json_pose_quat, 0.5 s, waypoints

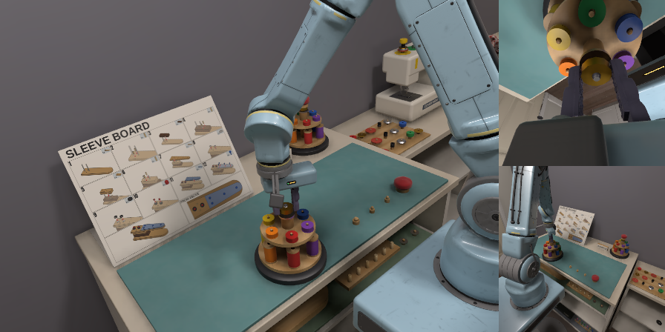R 381 206 155, 0 0 -100, -44 -90 0, 29. Camera -135 595 645, 72 -47 -51, -60 -79 -12
{"arm": {"position": [0.381, 0.206, 0.155], "rotation": [0.002, 0.974, -0.226, 0.002], "gripper": 0.029}}

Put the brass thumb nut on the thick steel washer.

{"arm": {"position": [0.388, 0.194, 0.155], "rotation": [0.005, 0.749, -0.663, 0.003], "gripper": 0.000}}
